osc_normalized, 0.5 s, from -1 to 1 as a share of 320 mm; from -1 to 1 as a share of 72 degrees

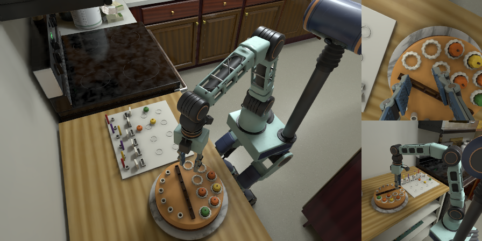R 460 181 1025, 0 1 -100, -62 78 1, 43. Base. Camera 672 581 1759, -27 -61 -75, -92 39 1

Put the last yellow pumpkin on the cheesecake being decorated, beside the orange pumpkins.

[0.039, -0.439, -0.059, -0.002, 0.002, 0.008, 0.37, 0.000, 0.000, 0.000]
